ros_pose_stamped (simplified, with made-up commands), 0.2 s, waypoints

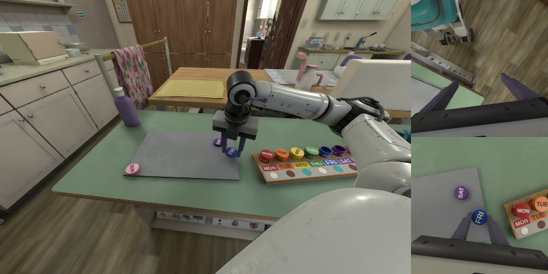R 398 -316 992, 12 -15 -98, -80 -59 0, 44. L 380 270 1181, 0 0 -100, 0 100 0, 128. Head -32 40. Camera 143 -44 1363, 65 -40 -64, -52 -85 0
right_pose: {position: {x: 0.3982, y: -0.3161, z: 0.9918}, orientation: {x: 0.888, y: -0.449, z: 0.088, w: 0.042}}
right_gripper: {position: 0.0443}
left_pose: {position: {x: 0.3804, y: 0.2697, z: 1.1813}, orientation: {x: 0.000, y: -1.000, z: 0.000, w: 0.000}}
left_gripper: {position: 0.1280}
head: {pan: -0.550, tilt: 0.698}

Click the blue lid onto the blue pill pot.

right_pose: {position: {x: 0.3759, y: -0.3547, z: 1.0165}, orientation: {x: 0.877, y: -0.469, z: 0.087, w: 0.046}}
right_gripper: {position: 0.0384}
left_pose: {position: {x: 0.3802, y: 0.2696, z: 1.1814}, orientation: {x: 0.001, y: -1.000, z: 0.000, w: 0.000}}
head: {pan: -0.547, tilt: 0.701}
